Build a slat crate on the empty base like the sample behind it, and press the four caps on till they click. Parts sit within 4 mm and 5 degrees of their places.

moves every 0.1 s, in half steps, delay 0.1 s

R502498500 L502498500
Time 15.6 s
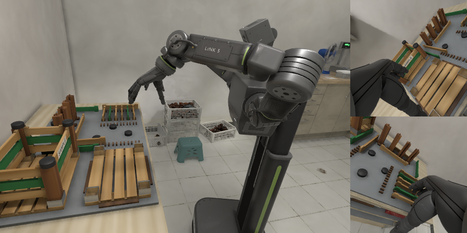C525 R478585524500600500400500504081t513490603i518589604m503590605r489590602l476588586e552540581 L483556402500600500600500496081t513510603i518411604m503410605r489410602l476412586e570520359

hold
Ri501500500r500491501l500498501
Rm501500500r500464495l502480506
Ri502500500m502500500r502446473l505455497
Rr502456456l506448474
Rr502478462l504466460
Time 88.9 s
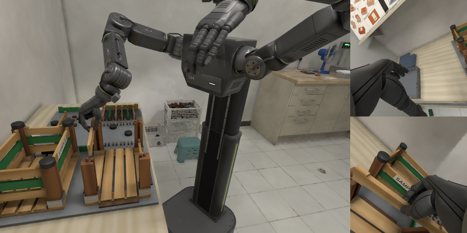C525 R435584401501600501403501476004t512531605i520547605m505548605r492536547l482535543e443507474 L518515349500600500572500569081t513510603i518411604m503410605r489410602l476412586e609480381

R497500507
hold
hold
R501498504
hold
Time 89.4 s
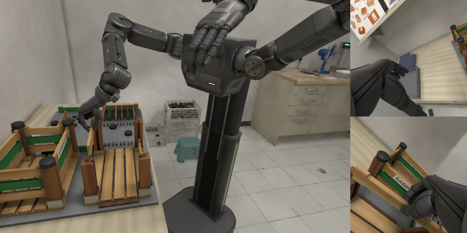C525 R435584402501600501403501476004t512531605i520547605m505548605r492536547l482535543e443507475 L518515349500600500572500569081t513510603i518411604m503410605r489410602l476412586e609480381

hold
R499502504494506501500
R498508502490510502500
R499514504490508502500
R498518502
R499518504
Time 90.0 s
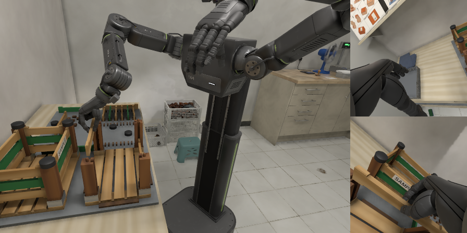C525 R435586402500600497402499480004t512531605i520547605m505548605r492536547l482535543e443508475 L518515349500600500572500569081t513510603i518411604m503410605r489410602l476412586e609480381

R498518502
R501522504
R501524504
R501518504
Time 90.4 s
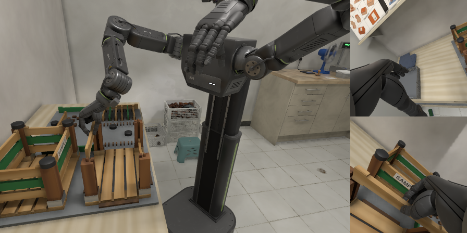C525 R434589402500600496402499480004t512531605i520547605m505548605r492536547l482535543e443510474 L518515349500600500572500569081t513510603i518411604m503410605r489410602l476412586e609480381

hold
hold
hold
hold
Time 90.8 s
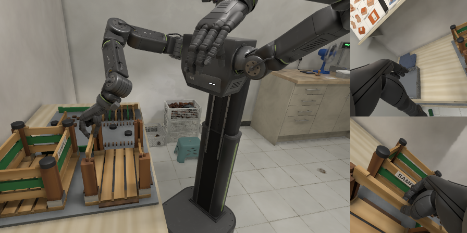C525 R434592402500600496402499480004t512531605i520547605m505548605r492536547l482535543e442512474 L518515349500600500572500569081t513510603i518411604m503410605r489410602l476412586e609480381

R500530502e505518485
R500564502e506536478
R501590504i498492497m500493496e507552474
R501596504e507564474
R501598504e501582485
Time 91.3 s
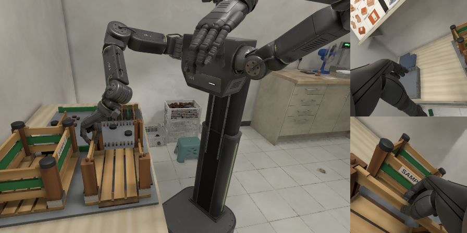C525 R434600402500600496402499480004t512531605i520547605m505548605r492536547l482535543e443516471 L518515349500600500572500569081t513510603i518411604m503410605r489410602l476412586e609480381

R501592504e502584491
R501572504
R501548504t502511497i499494498m500495498
R501524504t500504499i500498499m500498499
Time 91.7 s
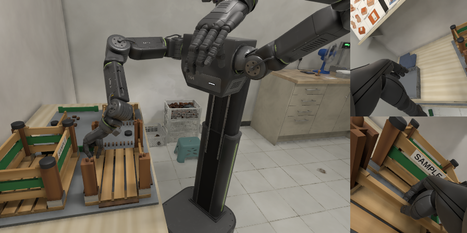C525 R434616402500600496402499480004t512531605i520547606m505548605r492536547l482535543e444528469 L518515349500600500572500569081t513510603i518411604m503410605r489410602l476412586e609480381

R501510504t500499500i500501500m500501500
Rt500499500i500502500m500501500
Rt500498500i500502500m500502500
Rt500498500i500502500m500502500
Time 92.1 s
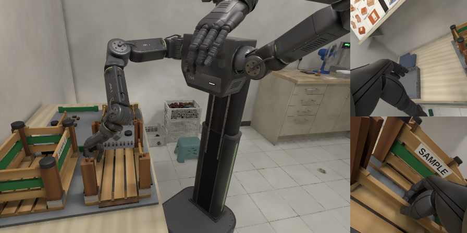C525 R435619402500600496402499480008t512529605i520549606m505549605r492536547l482535543e444531469 L518515349500600500572500569081t513510603i518411604m503410605r489410602l476412586e609480381

Rt500495500i500505500m500505500r500499501l500500501
Rr500498503l501498502
Rt500498500r500498505l500498504
Rl500499503
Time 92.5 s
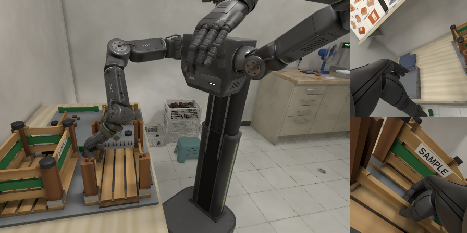C525 R435619402500600496402499480016t512525605i520553606m505553605r492535548l482534544e444531469 L518515349500600500572500569081t513510603i518411604m503410605r489410602l476412586e609480381

R500484502l500500502
R500458502r500500502l501500501
R499422504l500500501
R498392509r500500502l500500501e486430523
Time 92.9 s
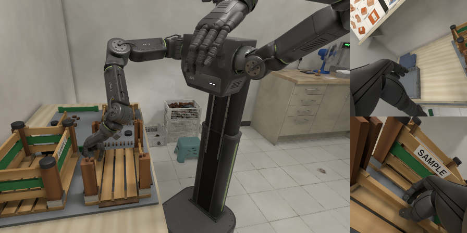C525 R435617402500600496402499480017t512525605i520554606m505554605r492534552l482533547e444530469 L518515349500600500572500569081t513510603i518411604m503410605r489410602l476412586e609480381

R495376524l500500501e483418536
R489376545r500500502l500500501e479416555
R482390571l500500501e472424581
R475412599502500500500l500500501e469438600
